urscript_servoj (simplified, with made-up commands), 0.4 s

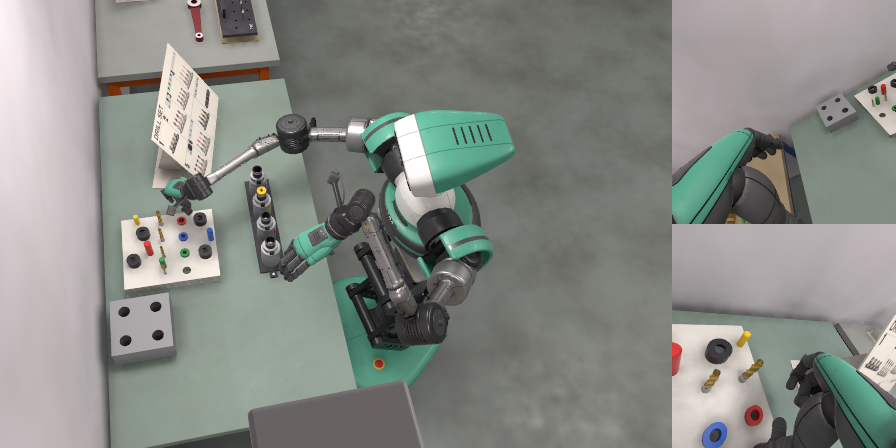R joints 79 36 -74 59 -141 85 -98, 655 -364 120, 0 -1 -100, 51 -86 0, 22, tips 17 21 107, 17 73 108, 6 43 74, -10 40 66, -21 39 59. L joints 119 37 -57 92 81 -115 50, 437 153 539, 0 0 -100, -100 0 0, 96, tips 15 12 123, 21 -106 124, 4 -106 125, -13 -107 122, -28 -104 102. Torso joints 314. Base. Camera 734 785 1834, -26 -46 -85, -92 38 8
right: servoj([1.3751, 0.6295, -1.2881, 1.0244, -2.4570, 1.4796, -1.7084])
right: rq_move(196)
right: set_thumb([0.017, 0.021, 0.107])
right: set_index([0.017, 0.073, 0.108])
right: set_middle([0.006, 0.043, 0.074])
right: set_ring([-0.010, 0.040, 0.066])
right: set_little([-0.021, 0.039, 0.059])
left: servoj([2.0700, 0.6515, -1.0005, 1.6074, 1.4080, -2.0132, 0.8724])
left: rq_move(0)
left: set_thumb([0.015, 0.012, 0.123])
left: set_index([0.021, -0.106, 0.124])
left: set_middle([0.004, -0.106, 0.125])
left: set_ring([-0.013, -0.107, 0.122])
left: set_little([-0.028, -0.104, 0.102])
set_torso([0.314])
set_base([0.000, 0.000, 0.0000])

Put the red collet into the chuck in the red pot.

right: servoj([1.3585, 0.6262, -1.2953, 1.0183, -2.4645, 1.4588, -1.6940])
right: set_thumb([0.016, 0.021, 0.107])
set_base([0.000, 0.000, 0.0001])
